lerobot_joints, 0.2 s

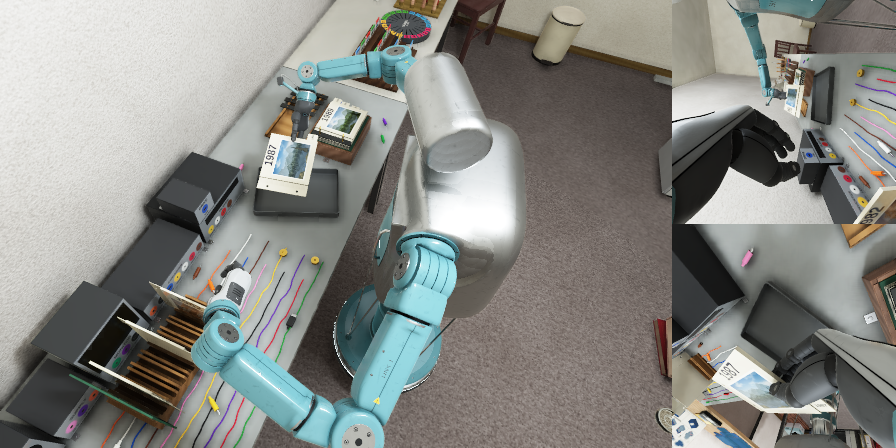R joints 71 63 -78 77 133 -75 85, 476 -270 202, -8 100 -5, 0 -5 -100, 1, tips 15 37 124, 24 51 125, 6 53 125. L joints 26 66 -6 107 119 -67 -97, 466 291 301, 61 -33 -72, 26 94 -21, 15, tips 15 -32 124, 23 -62 125, 7 -62 125. Torso joints 328. Base. Camera 180 608 1110, 8 -55 -83, -97 -23 5
{"right_j1.pos": 71.1, "right_j2.pos": 63.1, "right_j3.pos": -78.4, "right_j4.pos": 77.0, "right_j5.pos": 133.3, "right_j6.pos": -74.8, "right_j7.pos": 85.5, "right_grip.pos": 1, "right_thumb_x.pos": 15.1, "right_thumb_y.pos": 36.5, "right_thumb_z.pos": 123.7, "right_index_x.pos": 24.1, "right_index_y.pos": 51.5, "right_index_z.pos": 125.0, "right_middle_x.pos": 6.0, "right_middle_y.pos": 53.0, "right_middle_z.pos": 124.8, "left_j1.pos": 26.2, "left_j2.pos": 65.9, "left_j3.pos": -5.6, "left_j4.pos": 107.4, "left_j5.pos": 118.7, "left_j6.pos": -67.2, "left_j7.pos": -96.9, "left_grip.pos": 15, "left_thumb_x.pos": 15.2, "left_thumb_y.pos": -32.2, "left_thumb_z.pos": 124.0, "left_index_x.pos": 23.4, "left_index_y.pos": -61.9, "left_index_z.pos": 125.2, "left_middle_x.pos": 6.6, "left_middle_y.pos": -62.0, "left_middle_z.pos": 125.2, "t1.pos": 327.8, "forward.pos": 0.0, "left.pos": 0.0, "turn_left.pos": 0.0}

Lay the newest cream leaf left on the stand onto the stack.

{"right_j1.pos": 71.0, "right_j2.pos": 63.0, "right_j3.pos": -78.3, "right_j4.pos": 76.8, "right_j5.pos": 133.5, "right_j6.pos": -74.9, "right_j7.pos": 85.2, "right_grip.pos": 0, "right_thumb_x.pos": 17.3, "right_thumb_y.pos": 51.7, "right_thumb_z.pos": 118.1, "right_index_x.pos": 22.1, "right_index_y.pos": 43.8, "right_index_z.pos": 122.2, "right_middle_x.pos": 5.6, "right_middle_y.pos": 47.7, "right_middle_z.pos": 122.5, "left_j1.pos": 26.4, "left_j2.pos": 65.9, "left_j3.pos": -5.8, "left_j4.pos": 107.7, "left_j5.pos": 118.6, "left_j6.pos": -67.1, "left_j7.pos": -96.6, "left_grip.pos": 15, "left_thumb_x.pos": 15.2, "left_thumb_y.pos": -32.5, "left_thumb_z.pos": 124.3, "left_index_x.pos": 23.4, "left_index_y.pos": -62.3, "left_index_z.pos": 125.3, "left_middle_x.pos": 6.2, "left_middle_y.pos": -62.0, "left_middle_z.pos": 124.8, "t1.pos": 327.8, "forward.pos": 0.0, "left.pos": -1.9, "turn_left.pos": -0.1}
